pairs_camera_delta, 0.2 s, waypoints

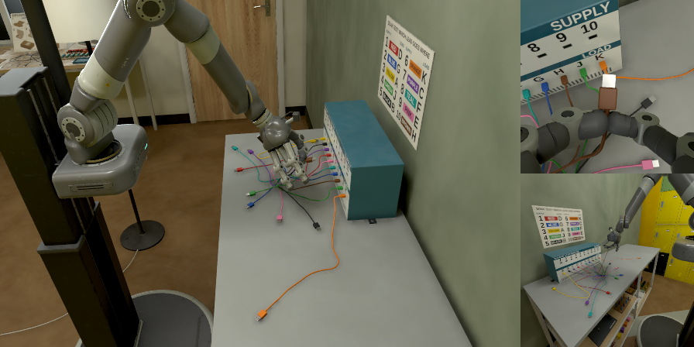R 136 -39 1285, 68 66 33, -31 66 -68, 0, tips 0 -11 159, 30 95 176, 0 9 161, -30 95 176. Base. Camera 893, -5 -83 -55

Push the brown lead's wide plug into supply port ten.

position x=+22 y=+11 z=-3 rotation rx=-6.5 ry=-5.2 rz=-3.3 thumb thumb_x=+0 thumb_y=+16 thumb_z=-12 index index_x=+0 index_y=+0 index_z=+0 middle middle_x=+0 middle_y=-26 middle_z=-19 ring ring_x=+0 ring_y=+0 ring_z=+0 | base forward=+0 left=+0 turn_left=+0.0
